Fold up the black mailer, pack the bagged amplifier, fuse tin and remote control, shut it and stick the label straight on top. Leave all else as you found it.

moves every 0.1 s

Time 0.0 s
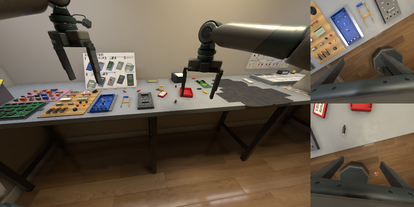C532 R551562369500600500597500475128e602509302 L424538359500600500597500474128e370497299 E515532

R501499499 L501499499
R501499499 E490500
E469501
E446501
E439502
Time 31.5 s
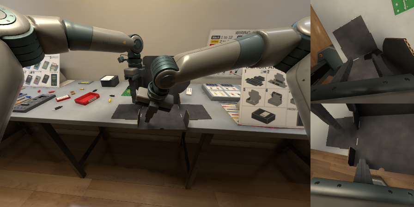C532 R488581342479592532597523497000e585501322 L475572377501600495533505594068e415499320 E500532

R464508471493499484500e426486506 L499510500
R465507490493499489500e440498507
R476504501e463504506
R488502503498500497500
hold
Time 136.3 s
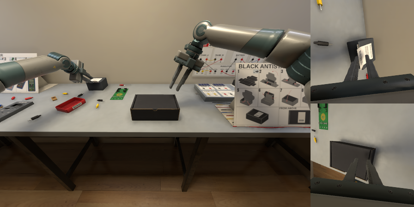C532 R523558381462593500593538500030e605511318 L377567441499564577499423564007e365531305 E500532

hold
hold
L501497499
L501493501
L501488503
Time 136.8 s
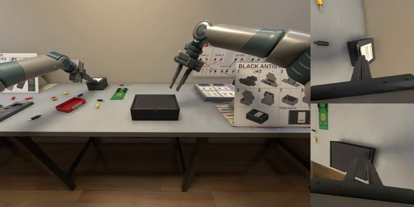C532 R523558381462593500593538500030e605511318 L377567441499564576499424564000e365531305 E500532

L501482505
L500479508
L501474509
L501469510
L501462510
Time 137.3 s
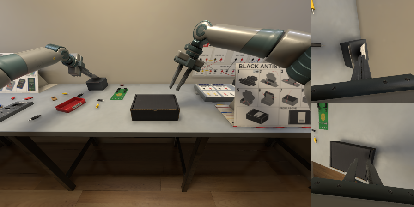C532 R523558381463593500593537500030e605511318 L377557445499564576499424564000e369528309 E500532

L501457508
L501457504
L501462500e520482508
L501475498e513488505
hold
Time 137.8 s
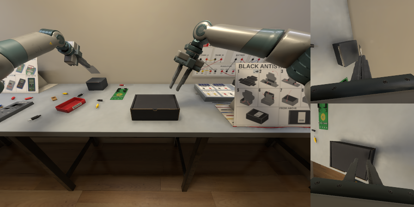C532 R523558381462593500593538500030e605511318 L377543447499564577499423564000e377521312 E500532

hold
hold
hold
L501498498
L509498493
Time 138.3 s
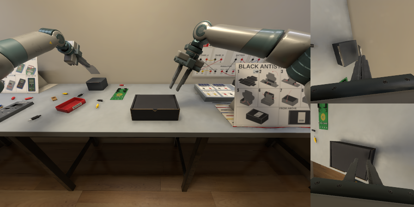C532 R523558381462593500593538500030e605511318 L377543447499564577499423564000e377521312 E500532

L523498485
L541499474
L558499464
L569500457
L574501454
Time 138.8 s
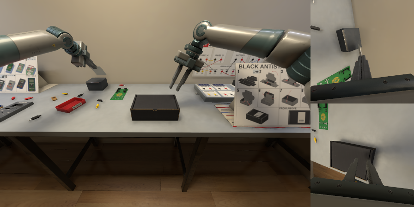C532 R523558381462593500593538500030e605511318 L397543435498564577499423564000e371517305 E500532

L576501453e500481487
L576501452e506479492
L576501452499501500500e511478496
L577500452e515479500
L577501453e521479504
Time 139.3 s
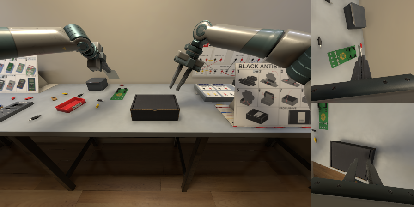C532 R523558381462593500593538500030e605511318 L428543416499564577499423564000e372508300 E500532

L577501453e526478507
L576501453e531477509
L576501453e535476511
L576500453e540475511
R500499499 L575500453e545475512
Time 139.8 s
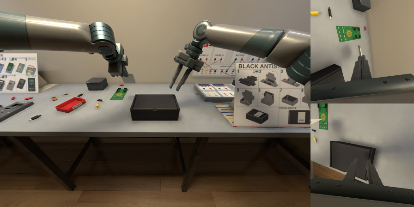C532 R523558381462593500593538500030e604511318 L460544397499564577499423564000e384498303 E500532

L575501453499501500500e550475511
L575501453e555475511
L575501453e559476510
L573501454e562478508
L566500458e559482505
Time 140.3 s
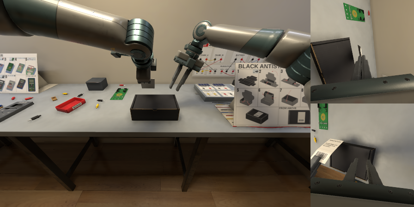C532 R523558381462593500593538500030e604511319 L491545378499564577500423564000e407486307 E500532

L554501466e549487503
L536500477e534492502
L519500487
hold
hold
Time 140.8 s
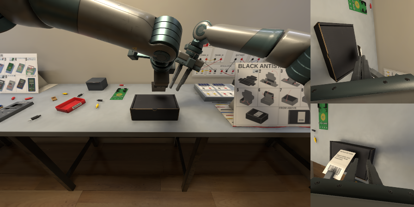C532 R523558381462593500593538500030e604511319 L503545371499565576500424565000e422482307 E500532

hold
hold
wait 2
L498499499
L497500499
hold
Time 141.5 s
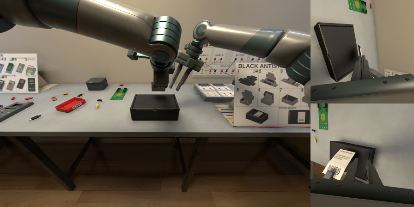C532 R523558381462593500593538500030e604511319 L503545371500565576500424565000e421482307 E500532

hold
hold
hold
L499510499
R499499499 L499521499
R495499499 L499530496
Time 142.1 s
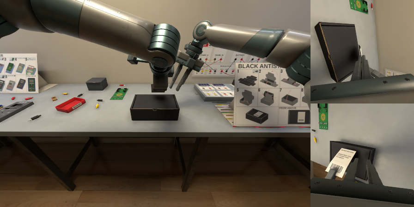C532 R523558381462593500593538500030e604511319 L502549371499565576500424565000e421483308 E500532

R489500500 L500531491
R476501501 L500530487
R463503501e471497512 L499528484e507507508
R450504502 L499528484e507507508
R444506502 L499526486e508507508
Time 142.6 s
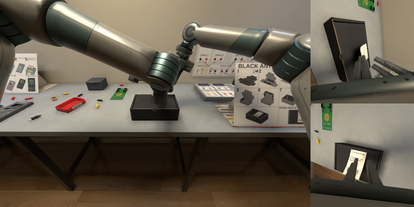C532 R510559382463593500593537500030e596510322 L503562366500564577500423564000e424487312 E500532

R449512501 L499522490e507508509
R459520500 L500518494e505508508
R476522500 L500512496
R488521499 L500506497500500500500
R497516499 L500501498
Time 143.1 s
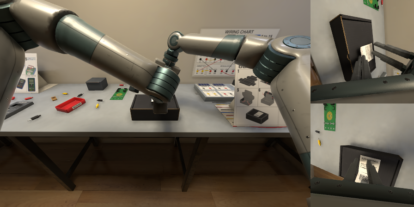C532 R497567382463593500593537500030e586512326 L503568364500564577500423564000e426489314 E500532

R499513499
R500508499
hold
hold
hold
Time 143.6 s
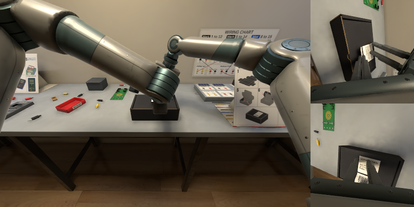C532 R497569383462593500593538501029e587514327 L503568364500564577500423564000e426489315 E500532

hold
hold
L501500500
hold
hold
L501500500500500500513
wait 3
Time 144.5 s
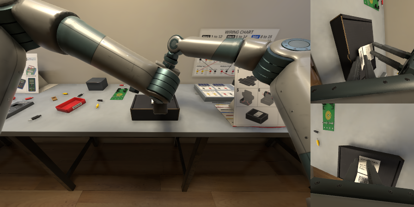C532 R497569383463593500593537501029e587514327 L503568364500564577500423564013e426489315 E500532

L500497498
L500492491
L498485484
L490478480
R500502499 L478474480
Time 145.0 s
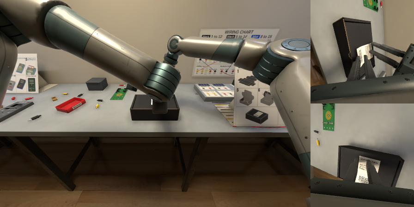C532 R497569383462593500593538501029e587514327 L501563359500564577500423564013e425487312 E500532

R500496499 L460471485e454487476
R499490496 L445470489e438491472
R499488482 L437469492e428497468
R499491468 L436470493e428503467
R500502468 L446474494e439506471
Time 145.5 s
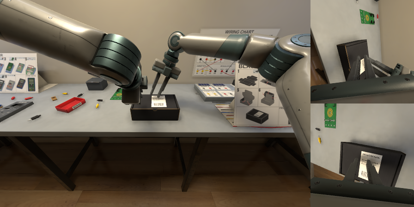C532 R497566376463593500593537500030e589511325 L479551355500564577499423564013e401483300 E500532

R501512478 L459480495e454507477
R501513490 L476488498
R501508497
R501496499
R501489496
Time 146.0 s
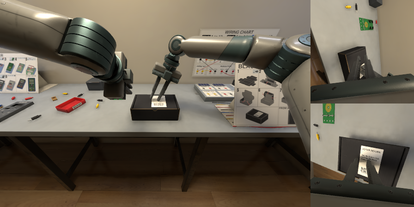C532 R497569373463593500593537500030e592511324 L470547355500564577500423564013e388485294 E500532

R501484482 L500499499
R500484469e510486489
R500499468
R500516478
R501520490
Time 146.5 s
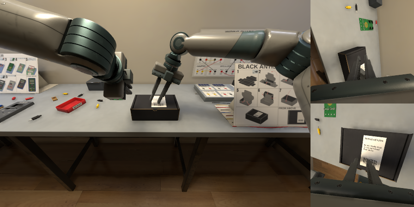C532 R497568364463593500593537500030e596508321 L470547355500564577499423564013e389485294 E500532

R501512497
R500496499
R500488499
R500487499
hold
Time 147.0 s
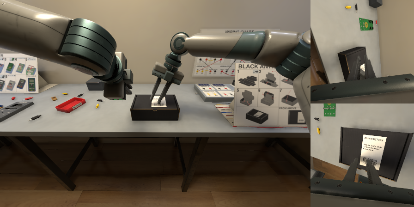C532 R497567363463593500593538500030e596508321 L470548355500564577500423564013e389485294 E500532

hold
hold
R500499499
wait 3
R500499499
hold
hold
R505485498500500500540 L500499499500500500540
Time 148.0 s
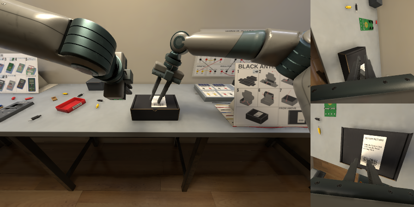C532 R497567363462593500593538500030e596508321 L470548355500564577500423564015e389485294 E500532

R513471498e505489491 L500499499500500500540
R533461496e519488483 L500499498500500500540
R552462494e533492478
R566465494e543497474
R569467494
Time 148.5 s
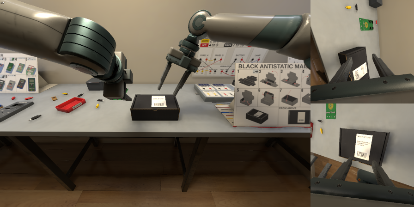C532 R515552362462593500593538500070e606504314 L470547354500564577500423564071e388485294 E500532

R560472495
R546478495
R527486496
hold
hold
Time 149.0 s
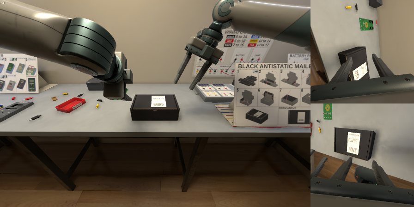C532 R530545361462593500593538500070e616505307 L470548354500564576500424564071e388485294 E500532

hold
L500499499
hold
hold
hold
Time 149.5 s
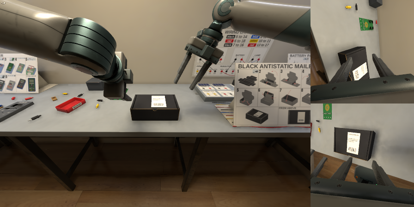C532 R530545361462593500593538500070e616505307 L470547354500564576500424564071e388485294 E500532

hold
hold
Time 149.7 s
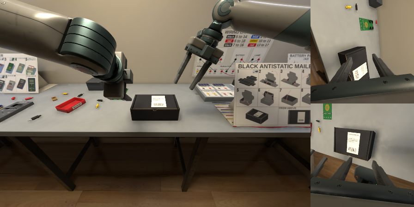C532 R530545361462593500593538500070e616505307 L470547354500564576500424564071e388485294 E500532

R500499499
done
